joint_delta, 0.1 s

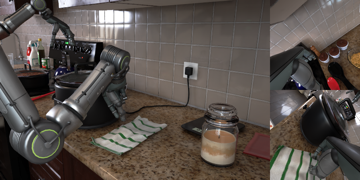R joints 16 3 113 26 -102 -66, 565 -186 76, 25 -21 -95, 24 96 -15, 22, tips 18 28 148, 18 83 149, 8 52 88, -12 48 79, -25 47 71. L joints 34 52 98 48 -91 16, 689 496 307, 0 0 -100, -100 0 0, 114, tips 18 13 147, 25 -124 148, 5 -124 149, -15 -125 145, -33 -123 122. Torso joints 928. Camera 37 -846 403, 66 71 -26, 73 -68 0

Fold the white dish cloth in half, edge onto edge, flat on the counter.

R534512445489547616500t500500500i500500500m500500499r500500500l500500500
